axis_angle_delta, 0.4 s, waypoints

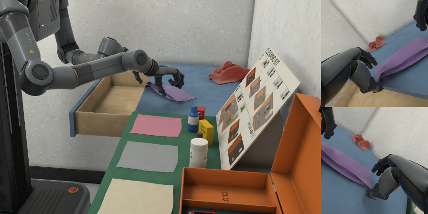R 615 -36 858, 30 24 -92, 73 56 39, 52, tips 17 11 123, 27 80 125, 6 80 125, -13 41 66. L 501 120 856, 31 23 -92, -74 -56 -39, 53, tips 17 -10 123, 27 -81 125, 6 -80 125, -13 -41 67. Base. Camera 684 -1485 1336, -7 93 -36, 100 9 3

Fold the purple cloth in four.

right position: -1.5 0.0 2.1; rotation: -0.10 0.37 -0.92 12.6; gripper: 5.1; thumb: 0.0 0.2 0.0; index: 0.0 0.0 0.0; ring: 0.0 0.0 0.0
left position: 2.3 2.0 2.1; rotation: -0.23 0.22 -0.95 15.8; gripper: 5.1; thumb: 0.0 -0.2 0.1; index: 0.0 0.0 0.0; middle: 0.0 0.0 0.0; ring: 0.0 0.0 0.0
base: 0.0 0.0 0.0
